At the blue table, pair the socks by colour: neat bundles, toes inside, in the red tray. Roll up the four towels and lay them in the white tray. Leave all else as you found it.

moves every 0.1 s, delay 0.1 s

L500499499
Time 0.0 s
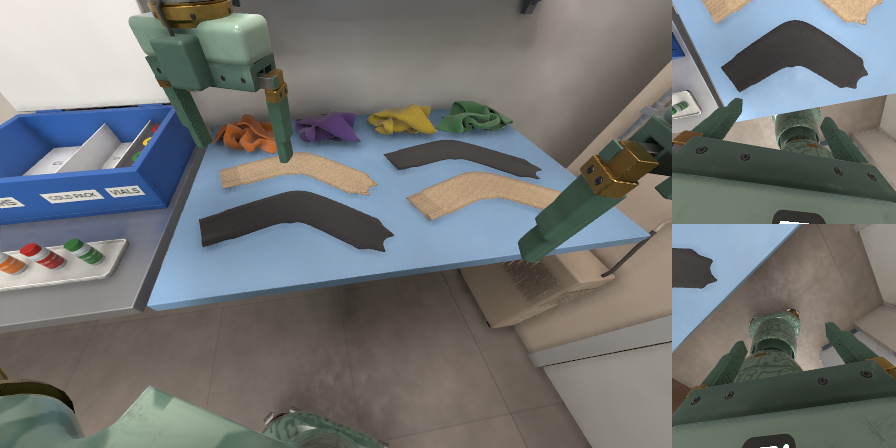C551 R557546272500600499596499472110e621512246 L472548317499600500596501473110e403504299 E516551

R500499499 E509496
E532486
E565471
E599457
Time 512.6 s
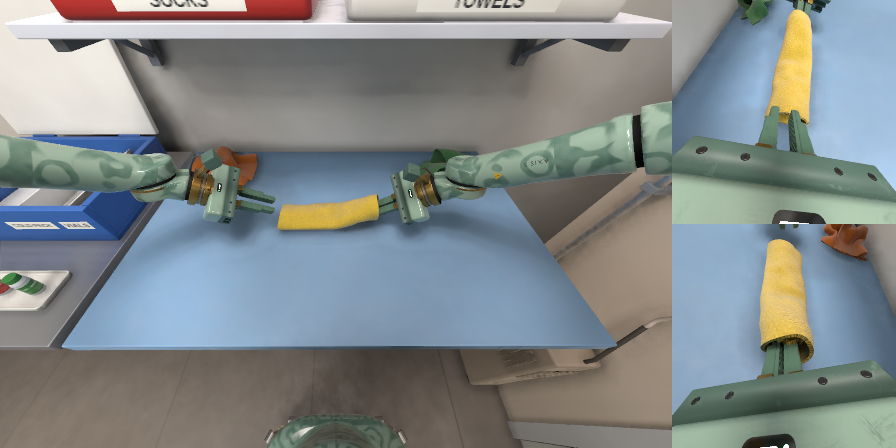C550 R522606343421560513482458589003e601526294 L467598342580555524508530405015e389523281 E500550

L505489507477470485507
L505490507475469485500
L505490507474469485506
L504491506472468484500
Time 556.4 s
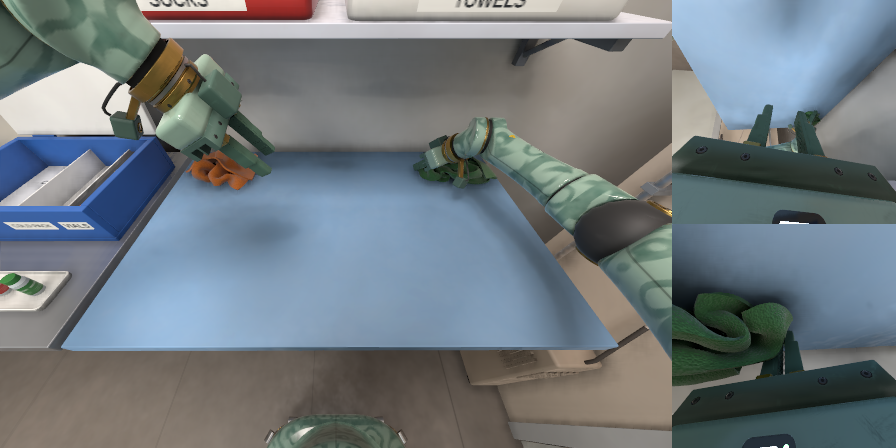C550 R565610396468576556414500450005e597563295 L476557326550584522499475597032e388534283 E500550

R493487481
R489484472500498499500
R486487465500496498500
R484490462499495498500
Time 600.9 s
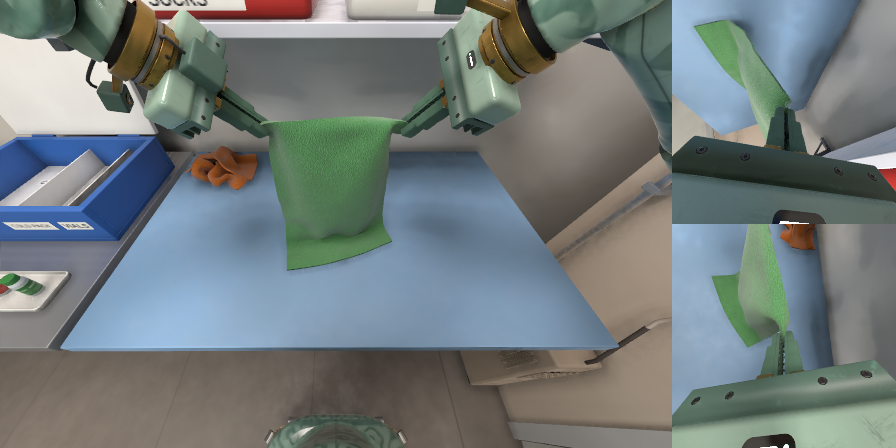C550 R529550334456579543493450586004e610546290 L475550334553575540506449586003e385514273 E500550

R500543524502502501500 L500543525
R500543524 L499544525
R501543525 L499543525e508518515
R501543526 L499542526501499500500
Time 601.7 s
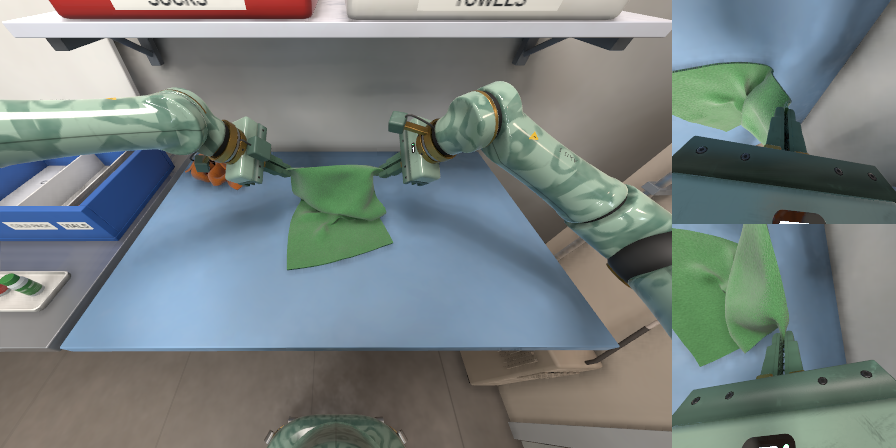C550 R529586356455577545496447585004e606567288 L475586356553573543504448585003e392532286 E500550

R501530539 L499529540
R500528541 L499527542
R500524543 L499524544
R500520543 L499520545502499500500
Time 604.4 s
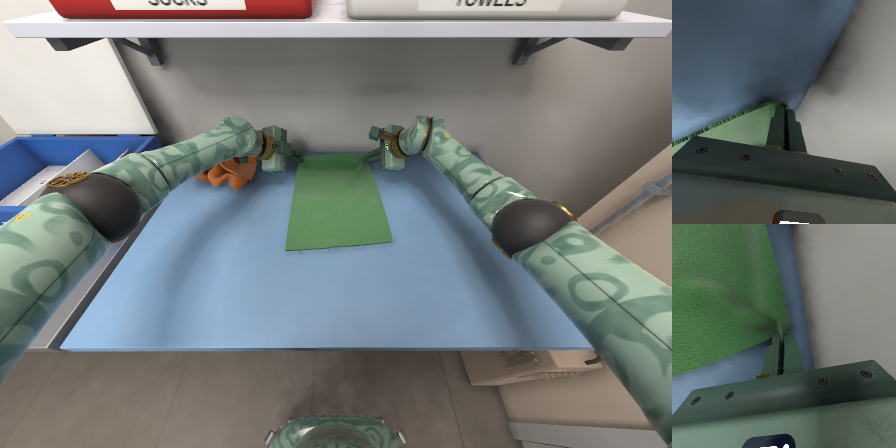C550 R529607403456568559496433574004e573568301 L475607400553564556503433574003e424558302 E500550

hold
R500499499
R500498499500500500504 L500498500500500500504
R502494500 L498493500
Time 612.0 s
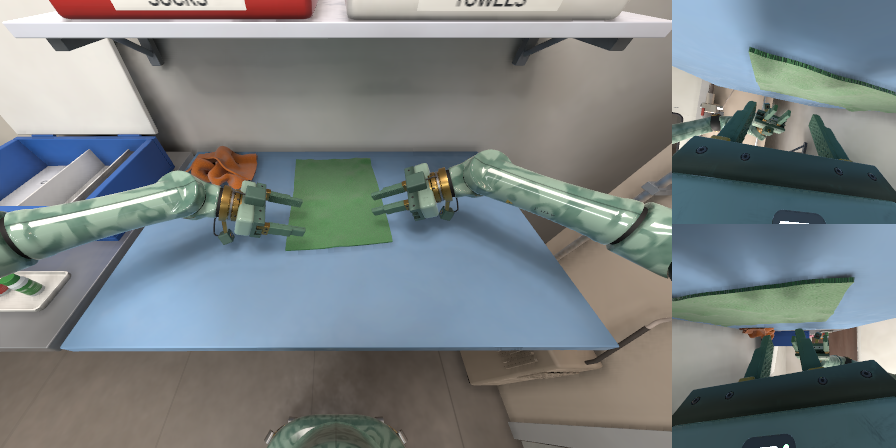C550 R524598343414550513495518402032e617562281 L484599333589544515483499599075e384559276 E500550

R497496488491497504500e499499502
R498496491492497504500e500499501
R499495493494498503500
R499496495497499502500
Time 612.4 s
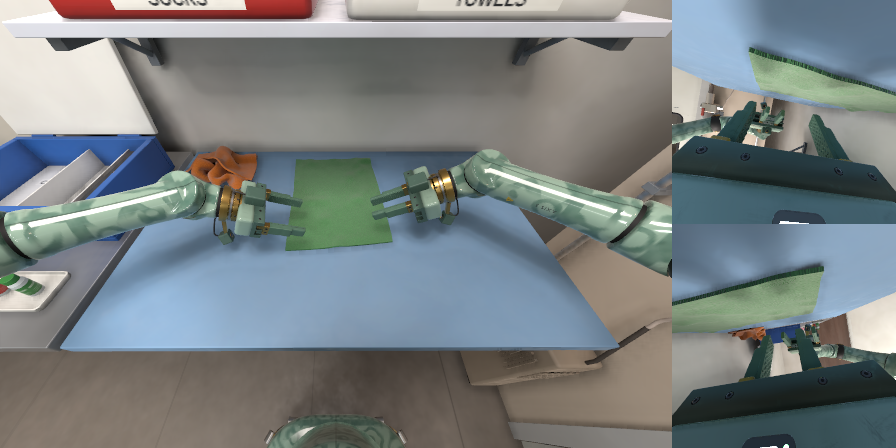C550 R523597338411545501500502400032e617562281 L484599333589544515483500599075e384559276 E500550

R499498497498499501500
hold
hold
R500499499
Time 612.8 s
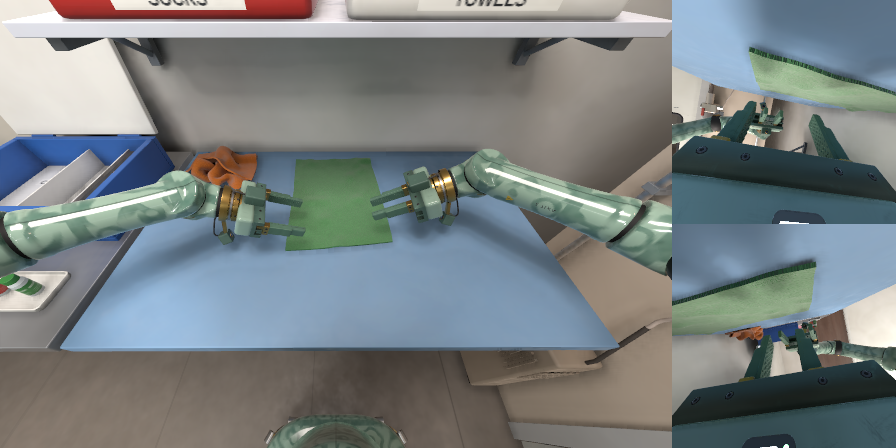C550 R523596337410544499501500400032e616562281 L484599333589544515483499599075e384559276 E500550

hold
R500501499501500500514 L500501499
R500506500 L501505500
R501511500500500500529 L501508500
R501513500e497512498 L500510500499500500500
R501514500500500500514e497513497 L500510500
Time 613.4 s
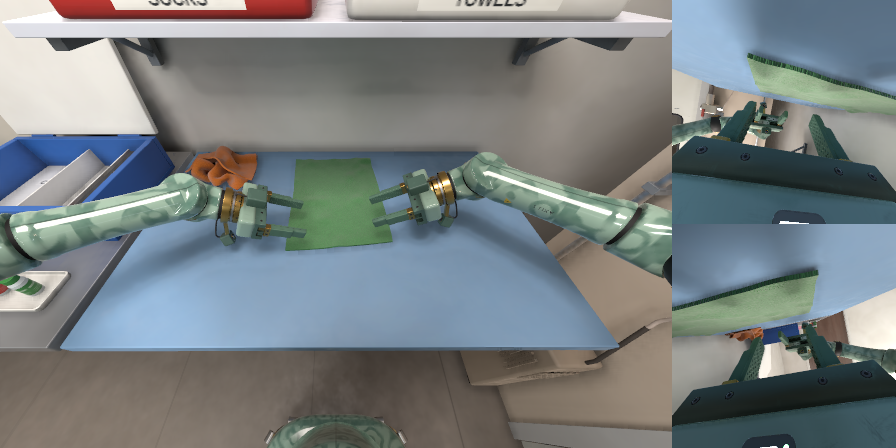C550 R523598337410544500501500400059e616563281 L484600333589544515484499599075e384560277 E500550

R501514500 L501510500
R500514500 L501510500500501500500
R500515499 L500512500
R500514499 L500513500
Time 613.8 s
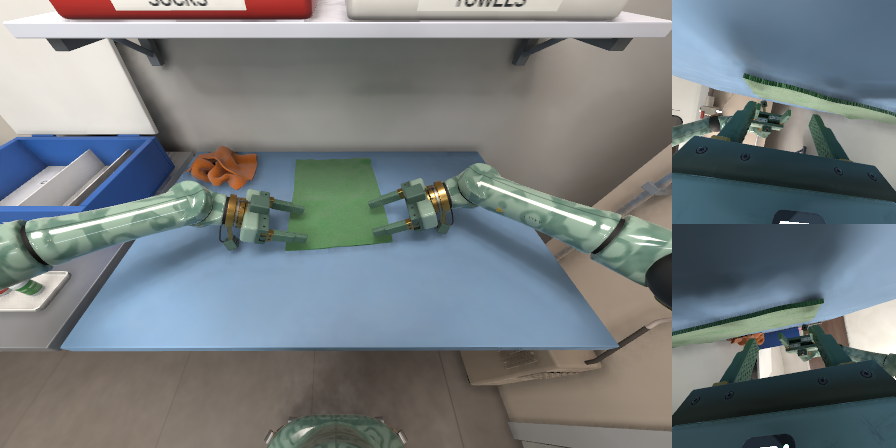C550 R523605337410544499501500400075e615568281 L484606333589544514484500599075e385563277 E500550

R500508499e498508498 L500509500
R500502500
hold
hold
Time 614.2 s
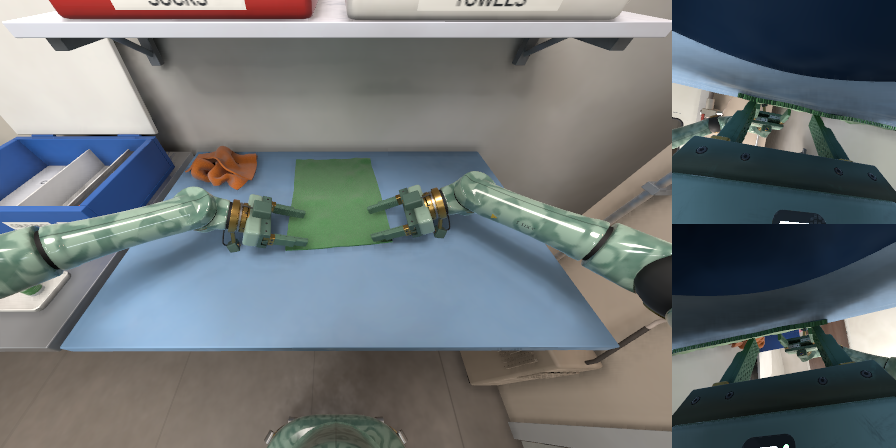C550 R523609337410544499501500400075e614571280 L484609334589544514484500599075e386566277 E500550

hold
R500501500 L500501499
L500502499
R500502499 L500502499
L500502499
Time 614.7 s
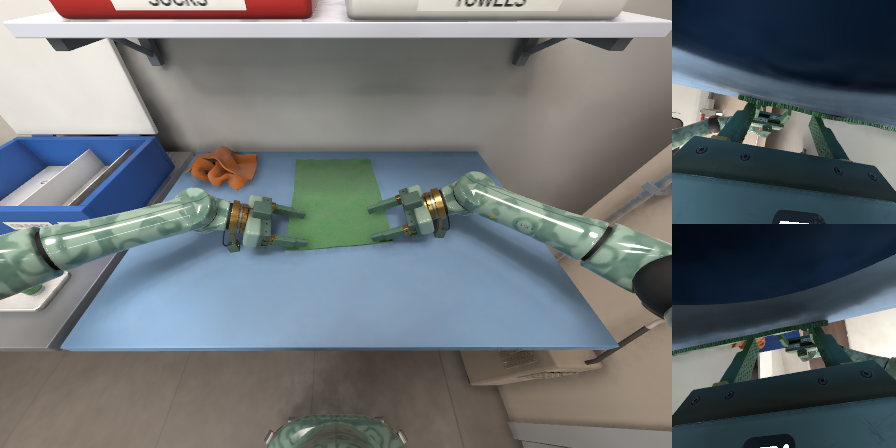C550 R523609337410544499501500400075e614571280 L484610334589544514484500599075e386566277 E500550

hold
R500502500 L500502500
hold
R500502500500500500492 L500502500500500501492
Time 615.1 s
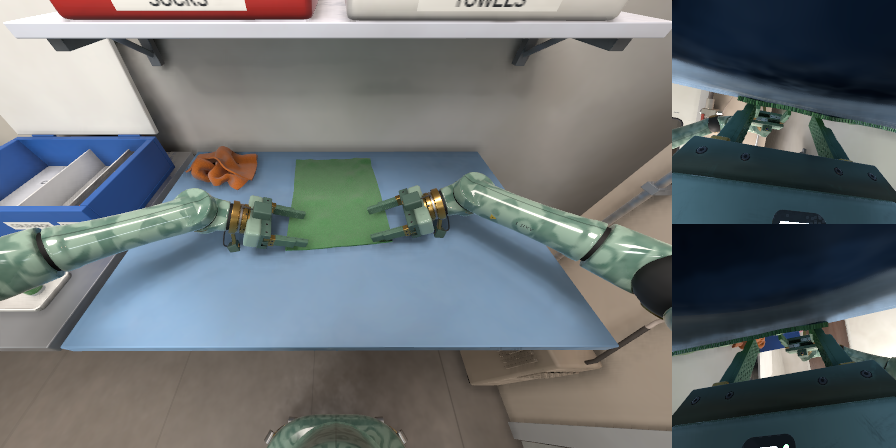C550 R523609338410543499501500400075e614571280 L484610334589543514484500599075e386566277 E500550

hold
R500502501501500499492 L500502501500500501492
R500502502 L499502502
R500502502500500499492 L499502503500500500492
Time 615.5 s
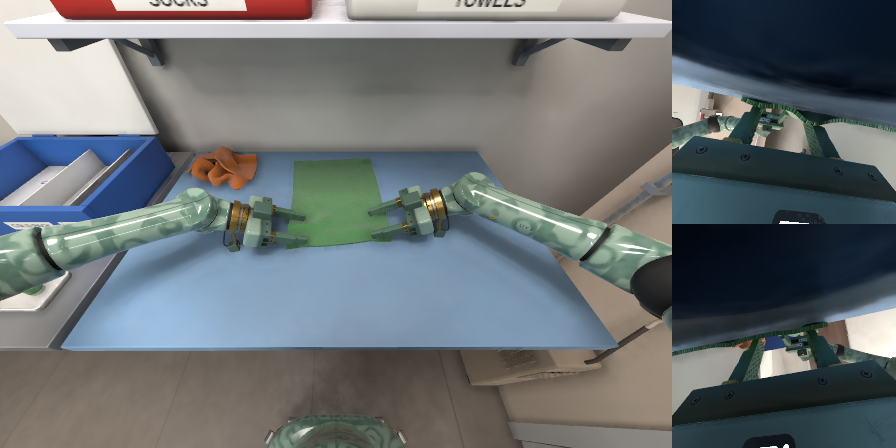C550 R523609338410543500501501400060e613571280 L484610334589543514484501599059e386566277 E500550

R500503503 L499502503
R500502503500500500492 L499502503500500501492
L499502503
R501502502501500499492 L499502503500500501492
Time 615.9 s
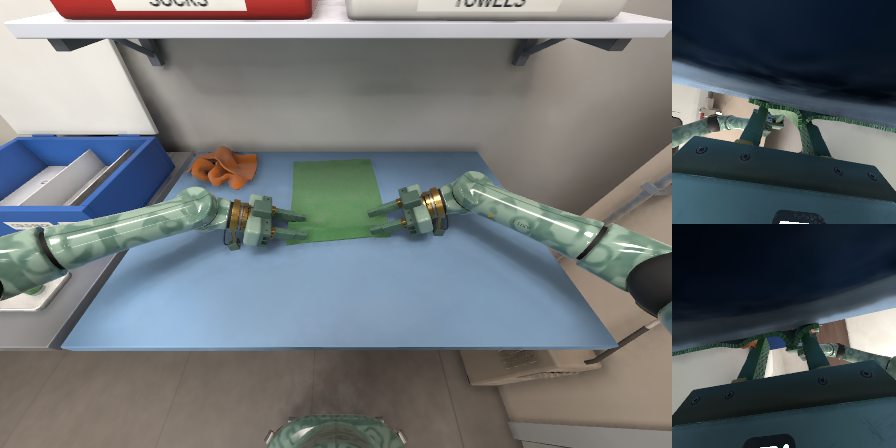C550 R523609339410543500501500400044e613572281 L484610335589543514484501599043e387567277 E500550

R501502503 L499502503
R501503503500500499492 L499502503500500501492
R501502503 L499502503
R501502503500500499492 L499503503500500501492
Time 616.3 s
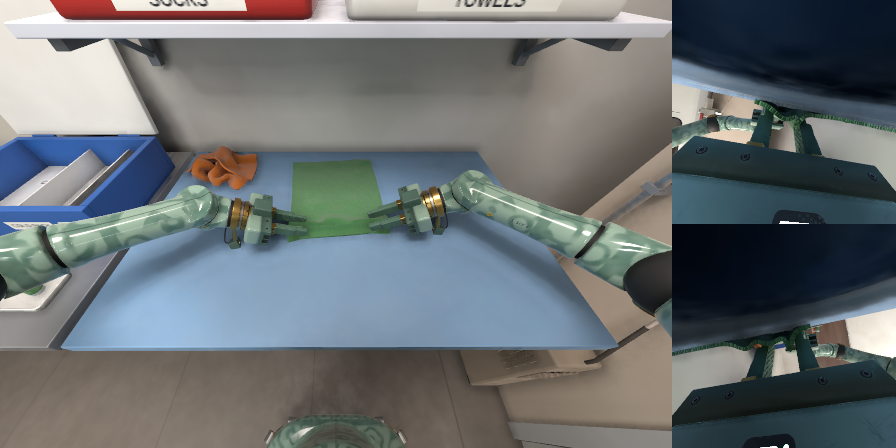C550 R523609340410543500501500400028e612572282 L484610336589543514485501599027e387567278 E500550

L498502503
R501502502500500499490 L498502503500499501490
R501502502500500499490 L498502502500499501490
R501502501500500499494 L499502501500500501495
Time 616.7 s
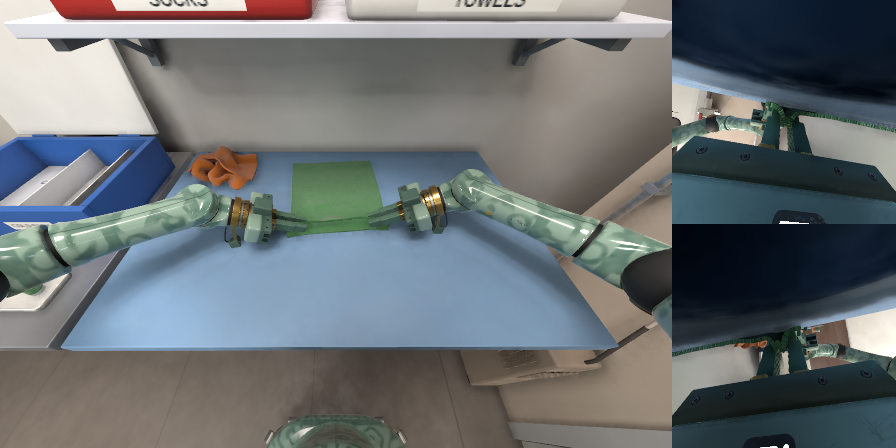C550 R523609341410543499501500400011e612572282 L484610337589543514484501599011e388567278 E500550

R501502501500500499494 L499503501500500501495
hold
hold
L499502500
R501503500
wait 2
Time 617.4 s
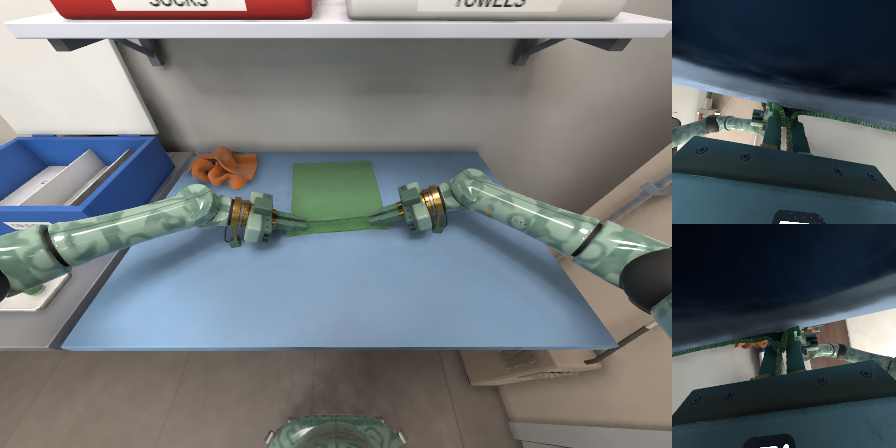C550 R523609341410543500501500400008e611572282 L484610337589543514484500599008e388567278 E500550

R501493500500500500500 L499493500500500500500
R501483500500500501500e503500497 L499483500501500499500
R500471497501503503500 L498471498502498497500
R500465493502506506500 L498464494503496495500
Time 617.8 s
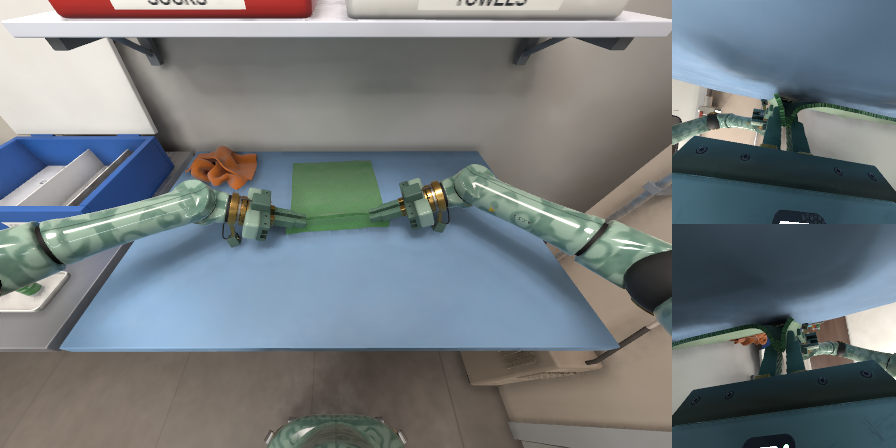C550 R523605340409542500500500400008e612571281 L484605337590542515484500599008e387565277 E500550

R500460490504507508500 L499459491505495493500
R500459488505508509500 L499458490506495492500
R500458486507509509500 L499459489507495492500
R499458485508509509500 L499460488509495492500
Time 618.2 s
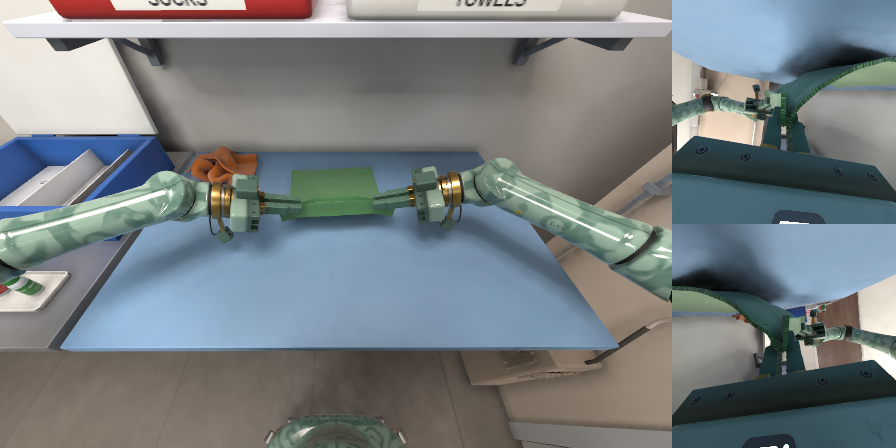C550 R523588336406531513488505401008e619569275 L483589333592532524477495597008e381561273 E500550

R499461484510509508500 L499461487510495493500
R499464485511508507500 L499464487511494493500
R499467485512508507500 L499467488512494494500
R499469486512508507500 L499469488513495495500
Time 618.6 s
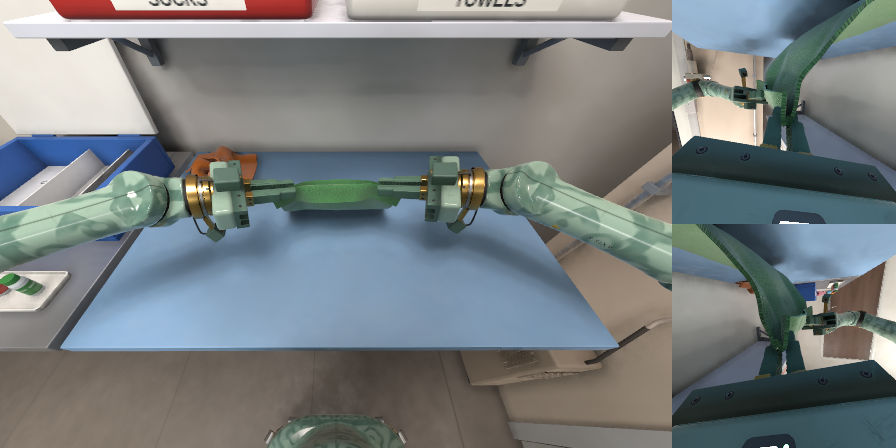C550 R522574331406520527476516404007e627565267 L483574329592520534469485594008e376558266 E500550

R499473487513508505500 L500472489513496496500
R499476488514507503500 L500476490514496497500
R498480488515506501500 L499480491514496499500
R498484489515505499500 L500484491515496501500
